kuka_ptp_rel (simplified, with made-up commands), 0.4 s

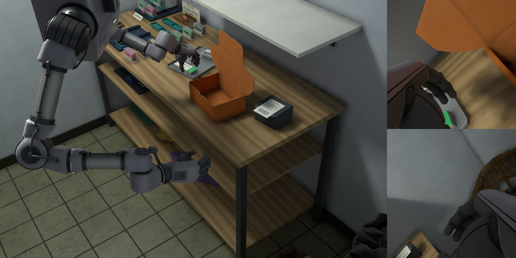R joints -26 33 112 106 -26 0, 387 -218 204, 25 93 -26, 97 -26 0, 26, tips 15 27 124, 22 67 126, 5 67 125, -13 67 122, -32 68 110. L joints -41 31 111 -22 -56 75, 246 489 109, -4 17 -98, -73 -68 -9, 58, tips 15 -10 124, 24 -83 126, 5 -83 125, -14 -84 122, -36 -84 109. Torso joints 595. Base. Camera 585 -1301 1205, -15 76 -63, 99 14 -6

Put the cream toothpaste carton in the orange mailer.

R: GRIP(25.8)
L: PTP_REL {A1 -3.40, A2 12.91, A3 -9.91, A4 8.91, A5 6.89, A6 11.80}
L: GRIP(58.5)
